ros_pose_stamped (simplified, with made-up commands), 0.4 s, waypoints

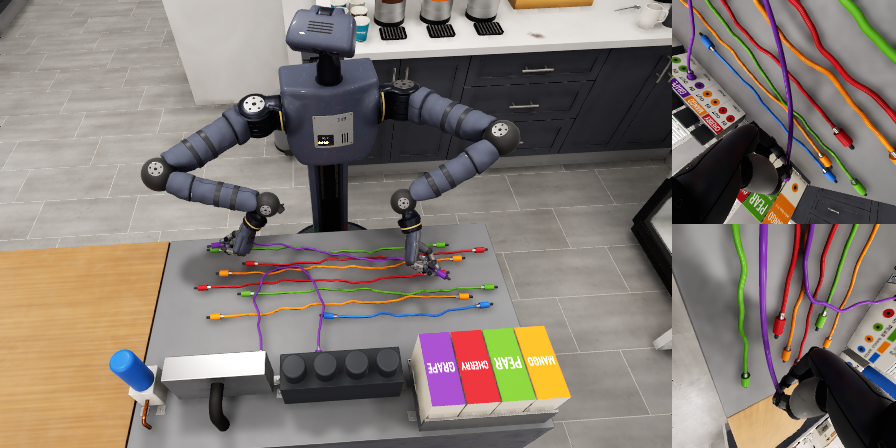R 327 -379 945, -33 -85 -40, 74 3 -67, 0, tips 15 37 125, 16 55 126, 6 45 63, -10 43 56, -22 41 51. L 527 238 966, 53 75 -41, -46 65 60, 0, tips 15 -44 122, 15 -62 125, 6 -45 63, -10 -43 56, -22 -42 51. Base. Camera 1160 -130 2052, -61 8 -79, 15 99 -2
right_pose: {position: {x: 0.3267, y: -0.3789, z: 0.9449}, orientation: {x: 0.446, y: 0.708, z: -0.537, w: 0.105}}
right_gripper: {position: 0.0000}
right_thumb: {thumb_x: 0.0152, thumb_y: 0.0368, thumb_z: 0.1251}
right_index: {index_x: 0.0160, index_y: 0.0551, index_z: 0.1265}
right_middle: {middle_x: 0.0063, middle_y: 0.0446, middle_z: 0.0631}
right_ring: {ring_x: -0.0104, ring_y: 0.0432, ring_z: 0.0557}
right_little: {little_x: -0.0219, little_y: 0.0415, little_z: 0.0512}
left_pose: {position: {x: 0.5273, y: 0.2384, z: 0.9662}, orientation: {x: -0.100, y: 0.833, z: 0.404, w: 0.365}}
left_gripper: {position: 0.0000}
left_thumb: {thumb_x: 0.0148, thumb_y: -0.0442, thumb_z: 0.1220}
left_index: {index_x: 0.0154, index_y: -0.0615, index_z: 0.1255}
left_middle: {middle_x: 0.0062, middle_y: -0.0451, middle_z: 0.0629}
left_ring: {ring_x: -0.0103, ring_y: -0.0428, ring_z: 0.0561}
left_little: {little_x: -0.0222, little_y: -0.0422, little_z: 0.0510}
base: {forward: 0.0000, left: 0.0000, turn_left: 0.000}

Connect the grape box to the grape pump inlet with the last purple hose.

right_pose: {position: {x: 0.4044, y: -0.3724, z: 0.9629}, orientation: {x: 0.296, y: 0.776, z: -0.529, w: 0.175}}
right_thumb: {thumb_x: 0.0172, thumb_y: 0.0619, thumb_z: 0.1150}
right_index: {index_x: 0.0210, index_y: 0.0301, index_z: 0.1155}
right_middle: {middle_x: 0.0063, middle_y: 0.0446, middle_z: 0.0630}
right_ring: {ring_x: -0.0106, ring_y: 0.0436, ring_z: 0.0554}
right_little: {little_x: -0.0213, little_y: 0.0410, little_z: 0.0516}
left_pose: {position: {x: 0.5891, y: 0.2257, z: 0.9717}, orientation: {x: -0.097, y: 0.834, z: 0.372, w: 0.396}}
left_gripper: {position: 0.0005}
left_thumb: {thumb_x: 0.0208, thumb_y: -0.0784, thumb_z: 0.1000}
left_index: {index_x: 0.0255, index_y: -0.0166, index_z: 0.0984}
left_middle: {middle_x: 0.0061, middle_y: -0.0452, middle_z: 0.0630}
left_ring: {ring_x: -0.0106, ring_y: -0.0422, ring_z: 0.0559}
left_little: {little_x: -0.0218, little_y: -0.0423, little_z: 0.0510}
